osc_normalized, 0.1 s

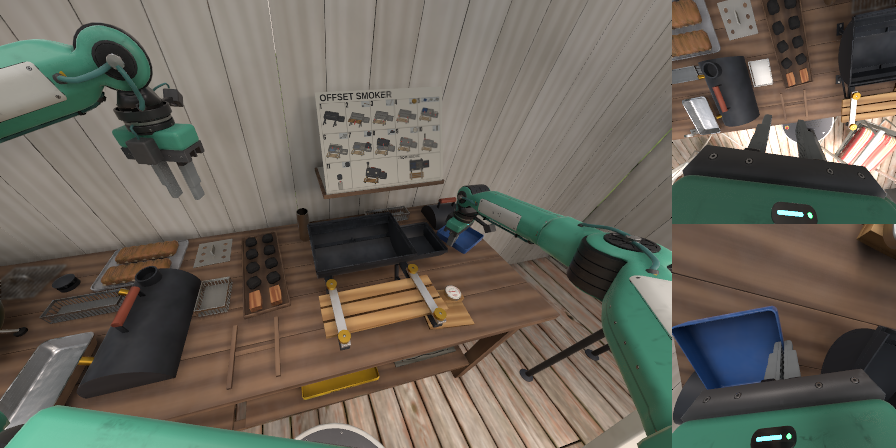R 774 -362 71, 0 0 -100, -68 73 0, 2. L 477 336 441, 0 0 -100, -2 -100 0, 36. Base. Head 6 41. Camera 140 9 680, 75 8 -66, 10 -99 0

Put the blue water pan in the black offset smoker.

[-0.001, -0.001, 0.127, 0.001, 0.000, 0.186, 1.00, 0.000, 0.000, 0.000, 0.000, 0.000, 0.000, 0.34, 0.000, 0.000, 0.000, 0.000, 0.000]
